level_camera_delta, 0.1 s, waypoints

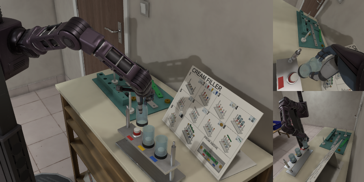R 17 659 961, 1 100 0, 21 0 98, 40, tips 13 12 104, 20 65 106, 5 64 105, -9 36 47, -18 35 43. Base. Camera 862, 0 52 85, 100 1 0

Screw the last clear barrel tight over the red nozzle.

R481508472500472500485t501518497i499490499m500491498r501499501l500500500 B500500500
